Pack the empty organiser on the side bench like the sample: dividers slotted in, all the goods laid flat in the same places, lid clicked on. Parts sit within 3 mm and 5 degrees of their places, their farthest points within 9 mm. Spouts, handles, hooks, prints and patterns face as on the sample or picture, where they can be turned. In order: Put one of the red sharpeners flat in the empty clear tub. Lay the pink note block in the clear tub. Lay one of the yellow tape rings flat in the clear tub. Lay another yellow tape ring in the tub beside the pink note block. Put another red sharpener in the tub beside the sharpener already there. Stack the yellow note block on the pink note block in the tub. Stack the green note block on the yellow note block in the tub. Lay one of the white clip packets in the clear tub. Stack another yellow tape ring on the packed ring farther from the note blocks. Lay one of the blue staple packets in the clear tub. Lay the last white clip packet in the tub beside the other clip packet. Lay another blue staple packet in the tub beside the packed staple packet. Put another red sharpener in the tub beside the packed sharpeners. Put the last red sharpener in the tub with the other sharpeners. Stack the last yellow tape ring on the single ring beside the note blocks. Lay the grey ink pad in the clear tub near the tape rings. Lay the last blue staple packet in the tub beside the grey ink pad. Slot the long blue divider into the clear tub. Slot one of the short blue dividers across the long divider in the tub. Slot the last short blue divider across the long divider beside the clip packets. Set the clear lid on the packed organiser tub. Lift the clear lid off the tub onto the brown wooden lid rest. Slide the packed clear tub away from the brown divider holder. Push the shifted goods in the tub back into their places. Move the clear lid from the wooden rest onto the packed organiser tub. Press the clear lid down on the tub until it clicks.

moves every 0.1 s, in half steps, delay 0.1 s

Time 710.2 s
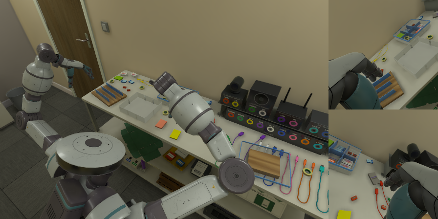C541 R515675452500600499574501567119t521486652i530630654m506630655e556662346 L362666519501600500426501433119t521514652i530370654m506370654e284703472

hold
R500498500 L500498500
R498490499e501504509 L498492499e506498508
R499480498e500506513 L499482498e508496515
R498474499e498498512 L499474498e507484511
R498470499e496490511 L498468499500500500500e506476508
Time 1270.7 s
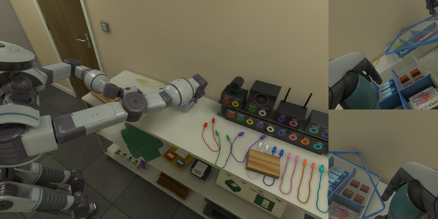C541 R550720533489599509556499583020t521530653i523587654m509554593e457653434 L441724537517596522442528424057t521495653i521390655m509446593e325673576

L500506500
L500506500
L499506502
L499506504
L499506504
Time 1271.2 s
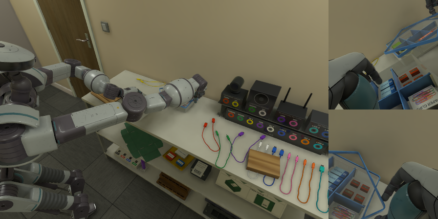C541 R550720533489599509556499583020t521530653i523587654m509554593e457653434 L441724537517596522442528424057t522495653i521390655m509446593e325673576

L498506506
L498506506
L498506506
hold
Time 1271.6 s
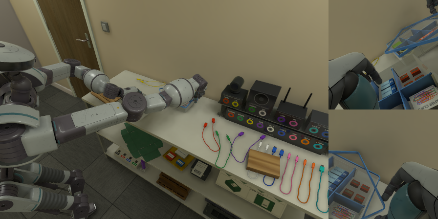C541 R550720533489599509556499583020t521530653i523587654m509554593e457653434 L441724538517596522442527424057t523495653i521390655m509446593e324673576

Lt498499501
hold
hold
L500508500t497499500
L501508498
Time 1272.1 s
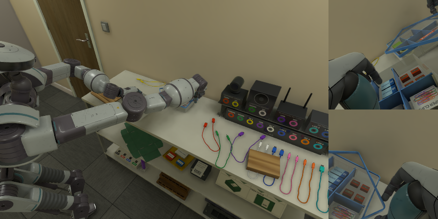C541 R550720533489599509556499583020t521530653i523587654m509554593e457653434 L441724538517596522442527423057t523495654i521390655m509446593e324673576

hold
L500506500t498500499
L500506500
Lt498501499
hold
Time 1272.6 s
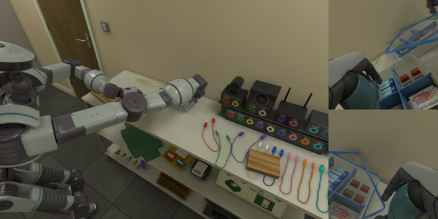C541 R550720533489599509556499583020t521530653i523587654m509554593e457653434 L441725537517596522442527423056t521494653i521390655m509446593e325673576

Lt499501500
hold
L501506498
hold
L501504498
Lt500502500
L500502500t501502500
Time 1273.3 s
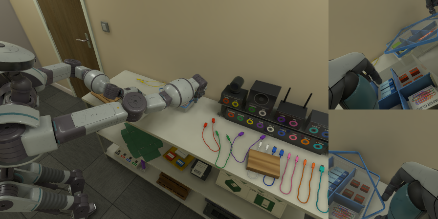C541 R550720533489599509556499583020t521530653i523587654m509554593e457653434 L441724537517596522442528424056t520494653i521390655m509446593e325673576

L500500500
L500496500
L500490500t501502501
L500482500t501501500
L500480500t500499500e503486505
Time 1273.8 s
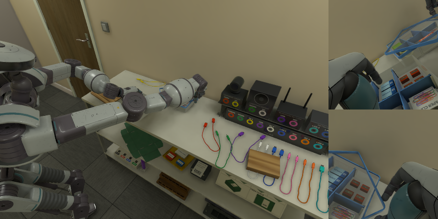C541 R550720533489599509556499583020t521530653i523587654m509554593e457653434 L441723537517596522442528424058t521496653i521390655m509446593e325673576

L500488500t500499500
L500496500
hold
hold
L500494500
